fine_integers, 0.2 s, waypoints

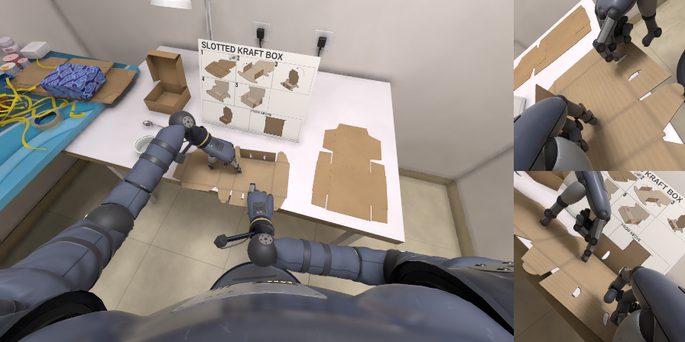R 378 -17 716, 39 -1 -92, 92 -3 39, 30, tips 16 16 107, 16 79 107, 6 44 75, -10 40 66, -21 39 59. L 513 76 729, 0 0 -100, 24 97 0, 61, tips 15 5 125, 14 -98 125, 6 -44 74, -10 -40 66, -21 -39 60. Base. Head -5 58. Camera 116 -5 1345, 53 -4 -85, -8 -100 0
37784,-1685,71631,20277,19694,4030,3049,1563,1569,10695,1587,7866,10708,631,4370,7454,-968,4003,6579,-2116,3906,5945,51311,7615,72898,3845,31156,1,6082,1471,470,12459,1443,-9841,12534,633,-4382,7416,-987,-4037,6606,-2098,-3947,5956,0,0,0,-797,10178

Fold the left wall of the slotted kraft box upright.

39388,-2048,70814,20064,19450,4323,3045,1551,1602,10650,1514,7837,10707,632,4371,7463,-973,4002,6562,-2115,3906,5939,51399,7666,72221,3735,31188,58,5746,1500,202,12516,1319,-9683,12556,562,-4383,7465,-1022,-4044,6628,-2065,-3949,5961,4,0,2,-787,10177
